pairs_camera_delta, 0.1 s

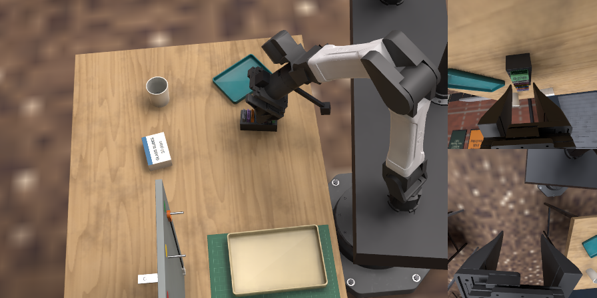R 237 -615 1766, 4 55 84, -11 84 -54, 75. L 90 -86 1625, -61 37 70, -8 85 -52, 42. Camera 2224, -5 -51 -86

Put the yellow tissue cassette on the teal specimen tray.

L: position x=+0 y=+0 z=+2 rotation rx=+0.3 ry=-0.5 rz=+0.0
